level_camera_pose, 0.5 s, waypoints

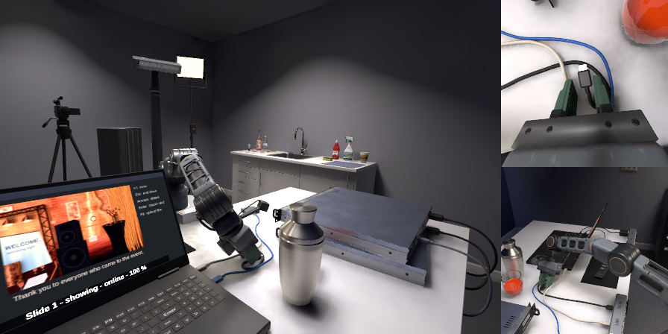R 7 341 594, 46 83 31, 59 -2 -81, 29. Camera 1293, 0 18 98, 100 -3 0
R502585399546583531559498419029

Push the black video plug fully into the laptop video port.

R504586399545583533561499420029
